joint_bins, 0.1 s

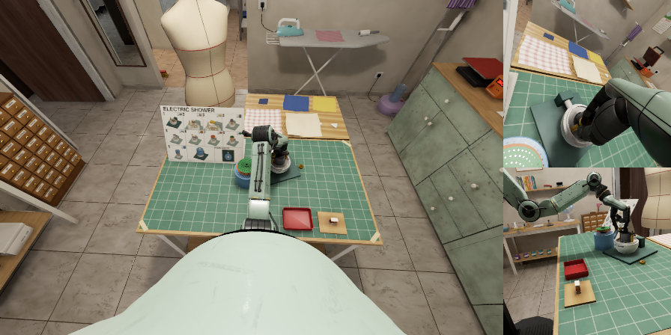R joints 2 24 89 -21 -82 32, 721 -72 1008, 0 0 -100, 80 -60 0, 11, tips 19 34 149, 21 75 151, 8 53 90, -14 48 79. Torso joints 780. Camera 103 3 1750, 58 3 -81, 5 -100 0

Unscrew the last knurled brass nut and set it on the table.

134 126 131 145 134 102 16 128 128 128 128 125 127 128 128 128 128 128 128 128
